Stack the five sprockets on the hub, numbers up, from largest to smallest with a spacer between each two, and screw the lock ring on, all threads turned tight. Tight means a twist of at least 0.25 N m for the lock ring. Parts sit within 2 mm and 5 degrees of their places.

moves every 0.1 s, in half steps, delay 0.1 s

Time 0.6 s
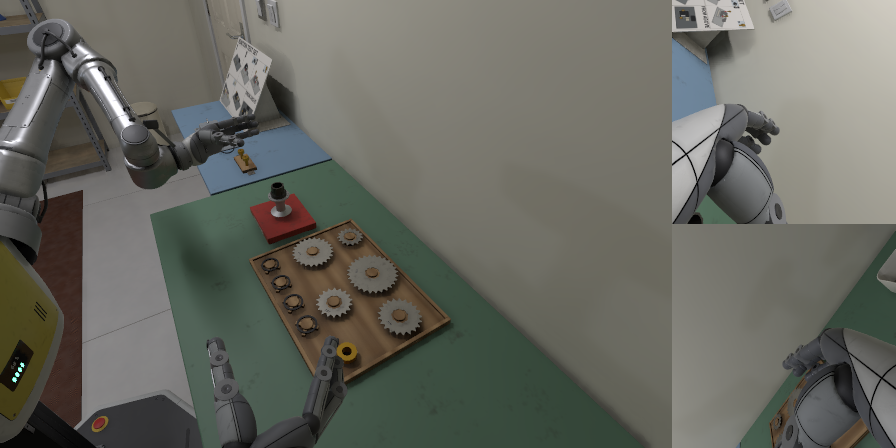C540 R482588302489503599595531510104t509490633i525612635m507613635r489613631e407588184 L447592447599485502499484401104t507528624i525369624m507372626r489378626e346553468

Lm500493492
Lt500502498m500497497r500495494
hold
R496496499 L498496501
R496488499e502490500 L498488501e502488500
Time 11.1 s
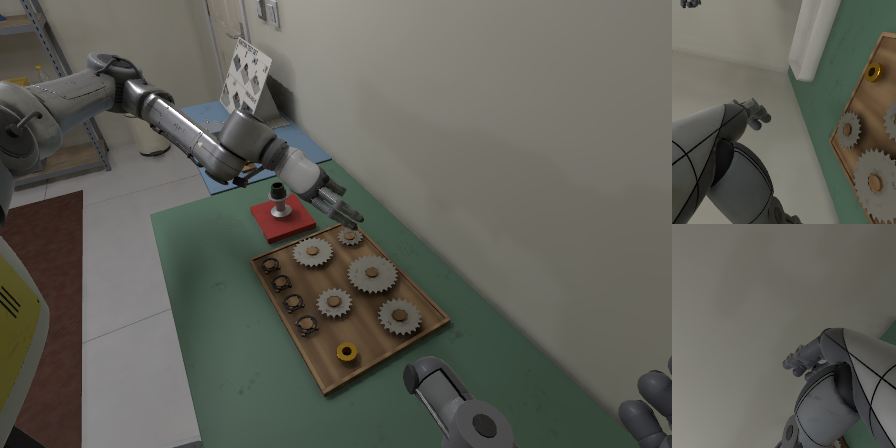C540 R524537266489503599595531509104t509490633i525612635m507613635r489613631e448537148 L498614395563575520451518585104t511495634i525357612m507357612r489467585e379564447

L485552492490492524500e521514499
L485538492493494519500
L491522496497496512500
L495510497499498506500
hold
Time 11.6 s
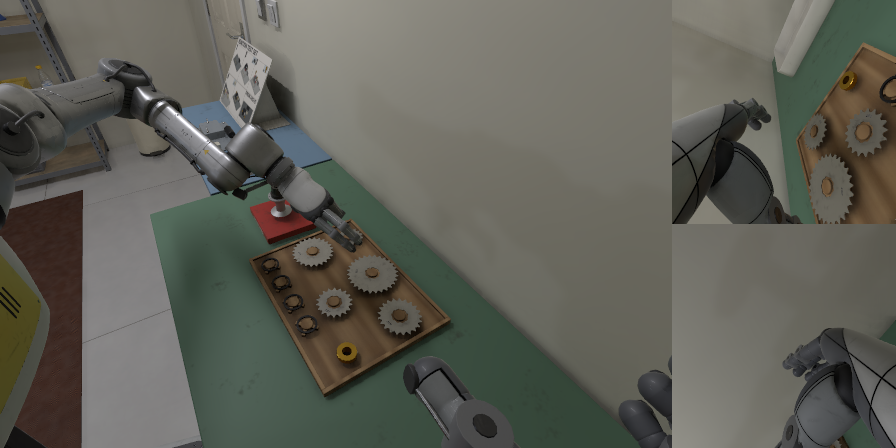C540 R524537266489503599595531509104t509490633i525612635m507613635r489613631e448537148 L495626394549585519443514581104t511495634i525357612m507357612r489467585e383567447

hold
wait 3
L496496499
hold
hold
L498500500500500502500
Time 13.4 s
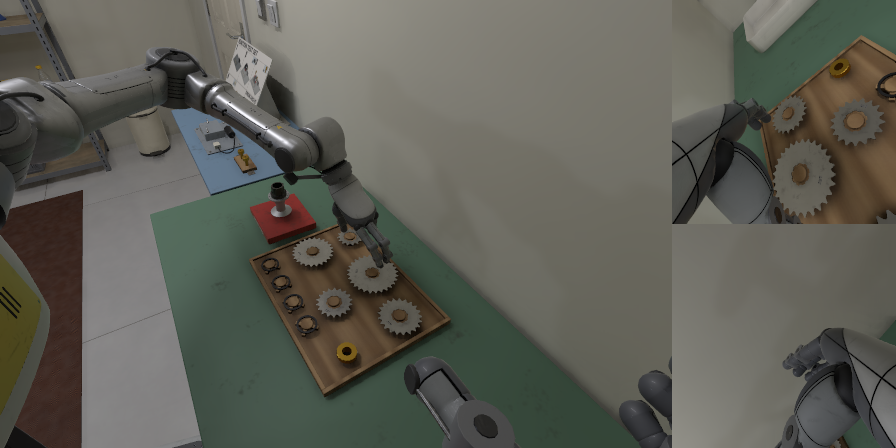C540 R524537266489503599595531509104t509490633i525612635m507613635r489613631e448537148 L508638397503599515440490580104t511495634i525357612m507357612r489467585e413561444

L521558505499498522500
L510550500499498512500
L500532500
hold
hold
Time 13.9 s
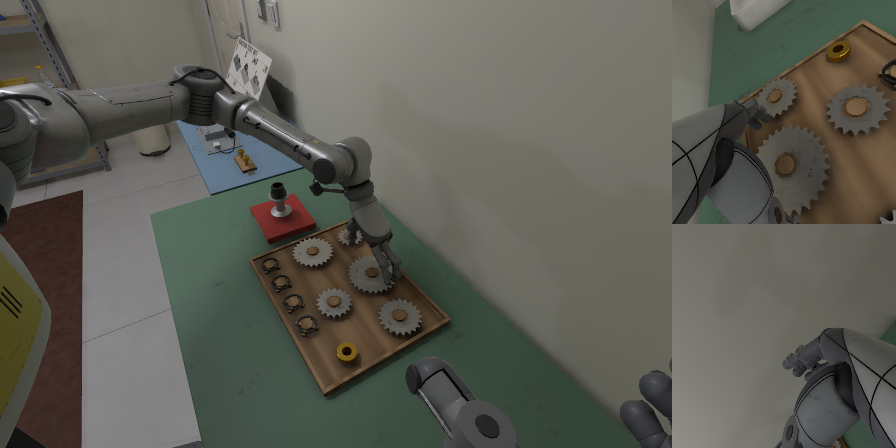C540 R524537266489503599595531509104t509490633i525612635m507613635r489613631e448537148 L512650398489598514442482579104t511495634i525357612m507357612r489467585e426568438

hold
L505514497
L512526494502500499500
L508530494
L503526497
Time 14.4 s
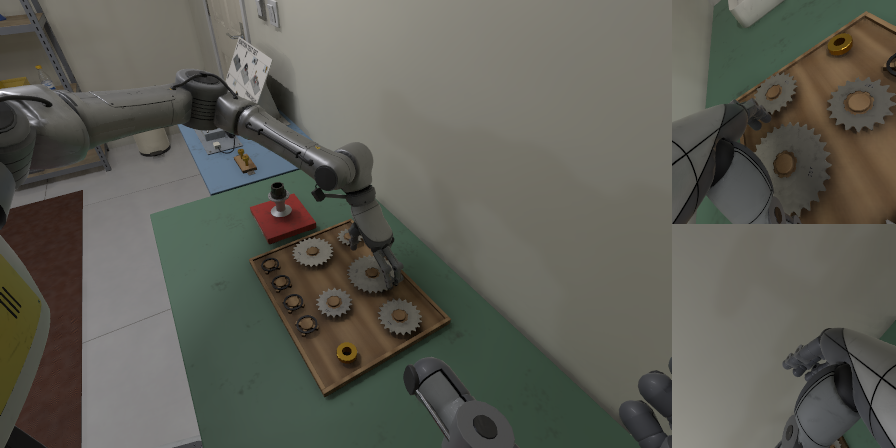C540 R524537266489503599595531509104t509490633i525612635m507613635r489613631e448537148 L514653397489598515441482579104t511495634i525357612m507357612r489467585e427570437

L498520501
L496516501
L496514501
L496512501
L498506501
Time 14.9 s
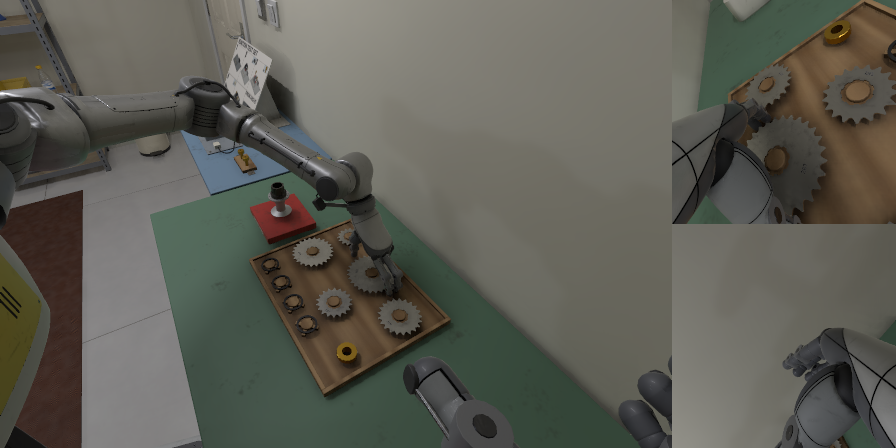C540 R524537266489503599595531510104t509490633i525612635m507613635r489613631e448537148 L513658397489598515441482579104t511495634i525357612m507357612r489467585e428574436

hold
L498500501
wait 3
L498502500
L498504500
hold
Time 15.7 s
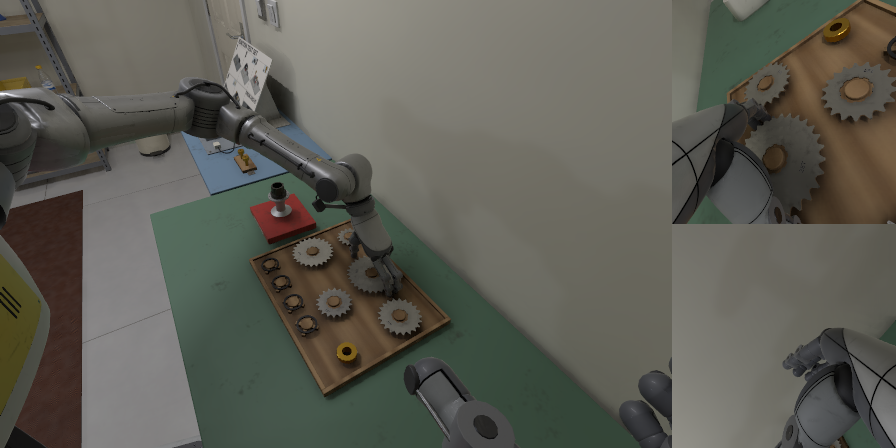C540 R524537266489503599595531510104t509490633i525612635m507613635r489613631e448537148 L513659397490598515441482579104t511495634i525357612m507357612r489467585e427574436

hold
hold
L495496503
L492492506
hold
hold
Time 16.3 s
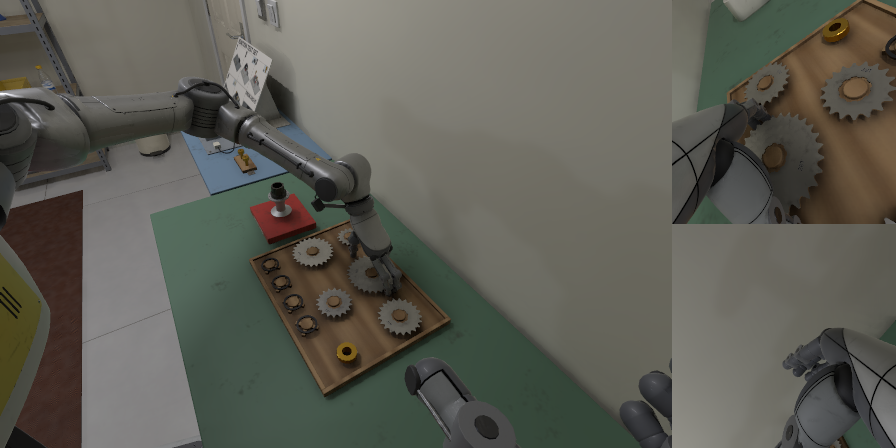C540 R524537266489503599595531510104t509490633i525612635m507613635r489613631e448537148 L513659398490598515441482579104t511495634i525357612m507357612r489467585e426574436

L498496500
hold
Lt502485500
Lt504477500
hold
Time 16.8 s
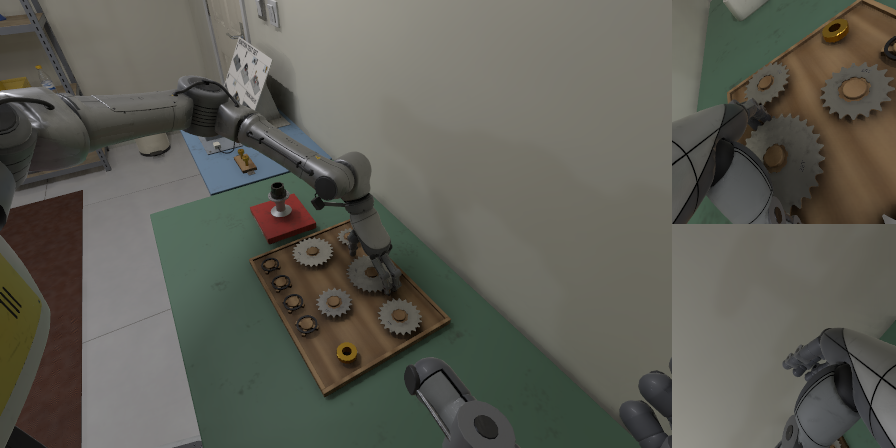C540 R524537266489503599595531510104t509490633i525612635m507613635r489613631e448537148 L513658398490598515441482579104t511495634i525357612m507357612r489467585e427574436

hold
Lt502487499
Lt503484499
hold
Lt503485499
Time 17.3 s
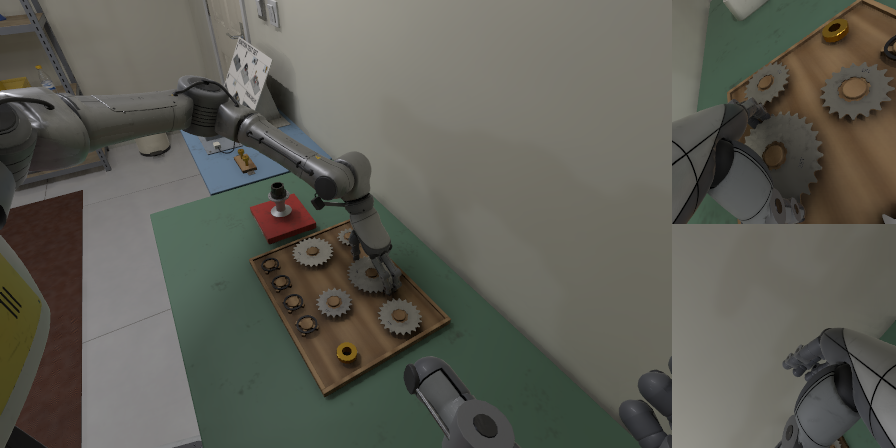C540 R524537266489503599595531510104t509490633i525612635m507613635r489613631e448537148 L513658398490598515441482579104t514478635i525355610m507355611r489467585e427574436

hold
Lt502487499i500504503
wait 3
L498496500
L498492500
L498486500
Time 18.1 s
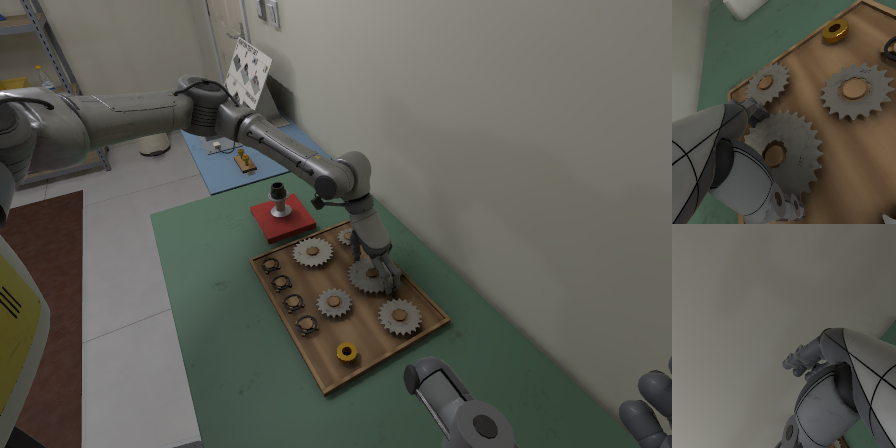C540 R524537266489503599595531510104t509490633i525612635m507613635r489613631e448537148 L513658398490598515441482579104t514475637i525354609m507354611r489467585e427574436

L498480500
L498474500
L498470501
L498478501
hold
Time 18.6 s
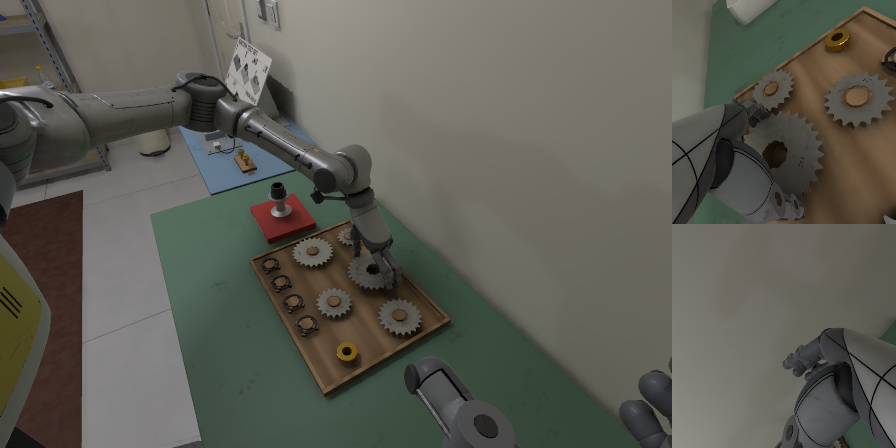C540 R524537266489503599595531510104t509490633i525612635m507613635r489613631e448537148 L513653398490598515441482579104t514475637i525354609m507354610r489467585e426571437

hold
hold
L493480504
L485460511498498500500
L473440520500494500500
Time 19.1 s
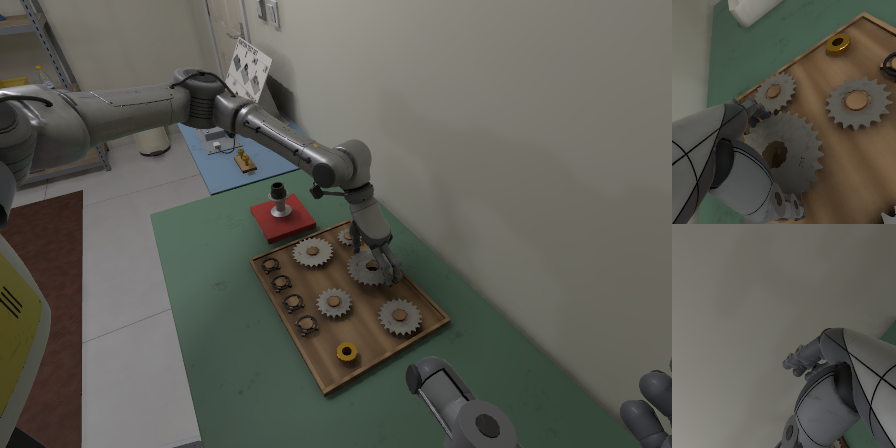C540 R524537266489503599595531510104t509490633i525612635m507613635r489613631e448537148 L512650399490598515441482579104t514475637i525354609m507354610r489467585e425570438

L462434530500492500500
L449434541500488502500e447444526
L437438551500484502500
L429444559500482502500
L424454562499480504500
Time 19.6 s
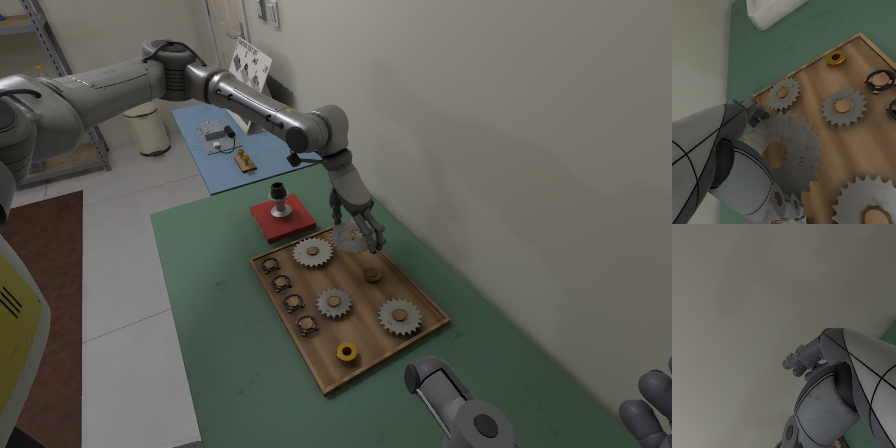C540 R524537266489503599595531510104t509490633i525612635m507613635r489613631e448537148 L500635409488598514433481572104t514475637i525354609m507354610r489467585e413557444

L423462566499478504500
L420468568499476504500
L418474567499476504500
L418480567499476504500
L416486569499474504500
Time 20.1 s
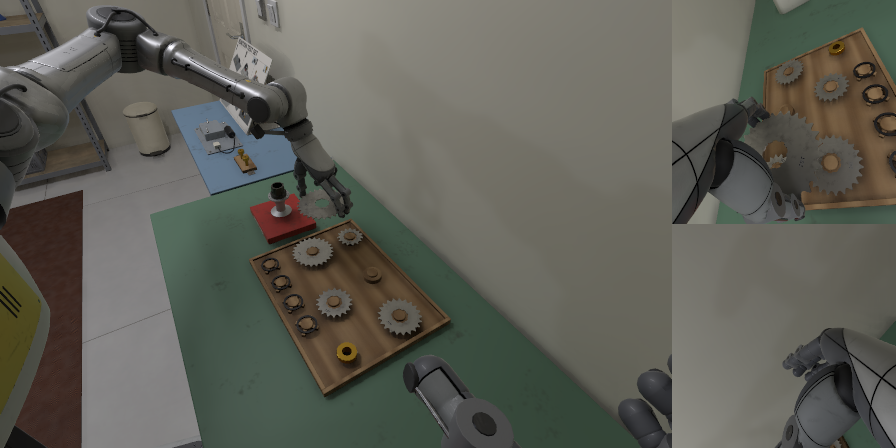C540 R524537266489503599595531510104t509490633i525612635m507613635r489613631e448537148 L480626426483598511421480558104t514475637i525354609m507354610r489467585e390543448

L416488569499474504500
L416494569499474504500
L418498567500474502500
L426506563500476502500
L434512554499480504500
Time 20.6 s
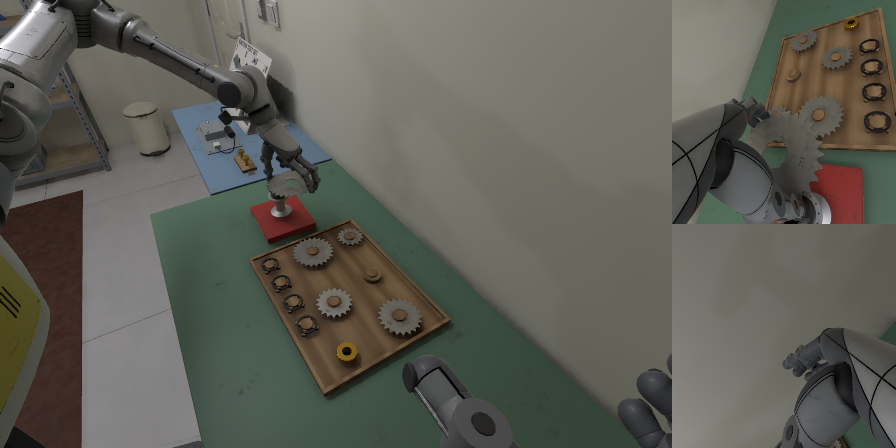C540 R524537266489503599595531510104t509490633i525612635m507613635r489613631e448537148 L459625443479598505410479538104t514475637i525354609m507354610r489467585e373529445

L450518540499484504500
L465522529501490502500
L482516514502494500500
hold
hold
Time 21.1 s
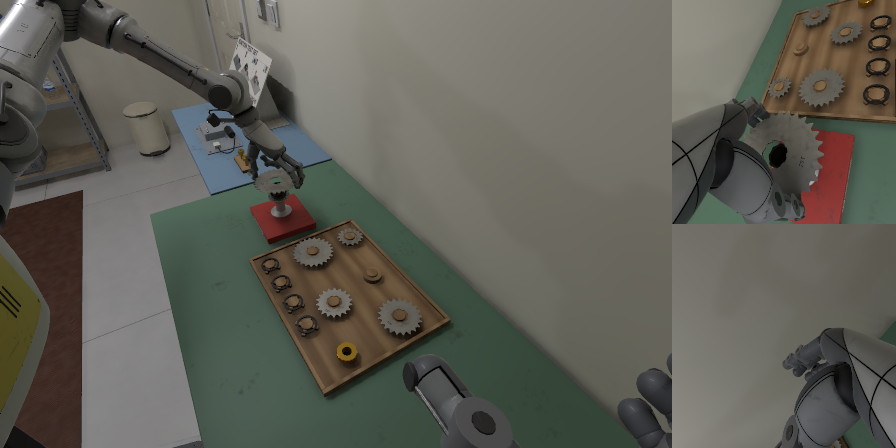C540 R524537266489503599595531509104t509490633i525612635m507613635r489613631e448537148 L450630452477597503407477528104t514475637i525354609m507354610r489467585e368526443

L497496497
L497498497
L499506498
L500514498498502500500
L500514498
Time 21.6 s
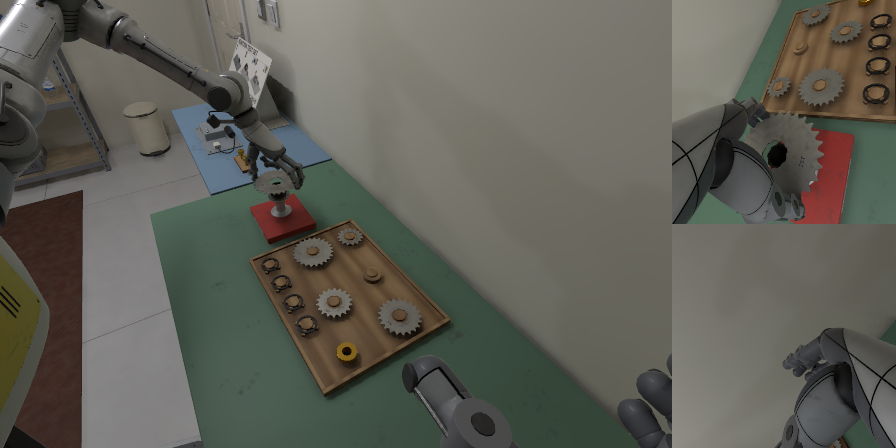C540 R524537266489503599595531510104t509490633i525612635m507613635r489613631e448537148 L450631452477597503407477528104t514475637i525354609m507354610r489467585e368526443

L499510498
L498504500502500499500
L500500500
L498498500
hold
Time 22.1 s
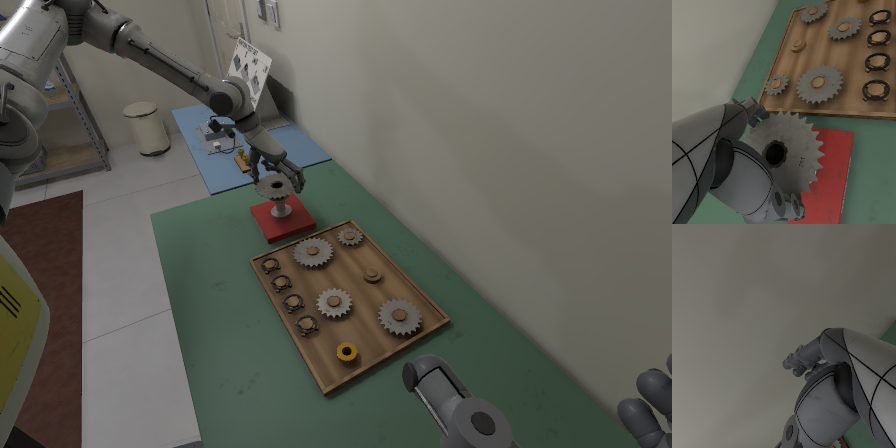C540 R524537266489503599595531509104t509490633i525612635m507613635r489613631e448537148 L450633452477597503407477529104t514475637i525354609m507354610r489467585e369527444

L496498499
L497498497
L497498495
L499500496
L500500498
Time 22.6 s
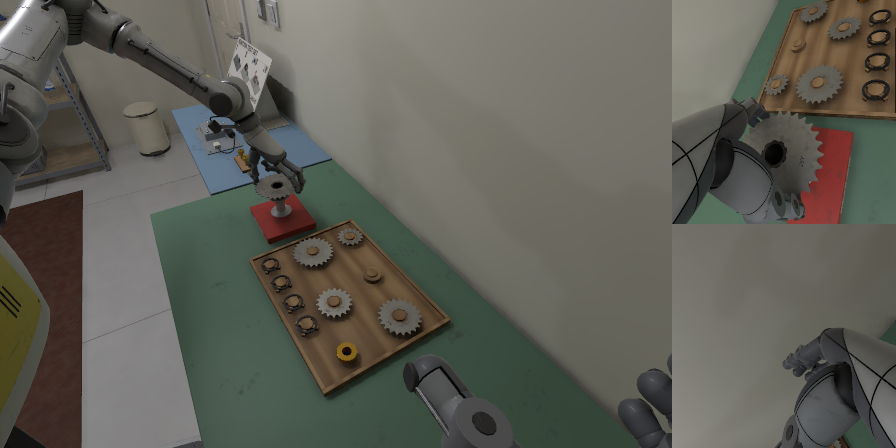C540 R524537266489503599595531509104t509490633i525612635m507613635r489613631e448537148 L450633451477597503407477529104t514475637i525354609m506354610r489467585e369527444

hold
L498498500
hold
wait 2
L499500498
L499506498
